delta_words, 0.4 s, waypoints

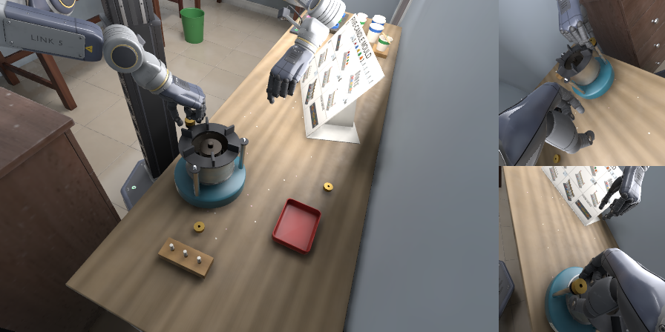R -108 480 534, -1 100 -1, 94 1 33, 19, tips 15 23 124, 15 70 125, 6 44 73, -10 40 64, -22 40 58. L 125 457 636, 0 100 0, 66 0 75, 21, tips 15 -22 124, 15 -72 125, 6 -44 74, -10 -40 66, -21 -39 59. Base. Camera 649, 8 77 63, 100 -10 0

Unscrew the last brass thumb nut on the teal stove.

R right 1 away 1 cw 31 close 1t500500500i500500500m500500501r500500502l500500501 L right 0 close 1t500500500i500500500m500500500r500500500l501500500 B500500500
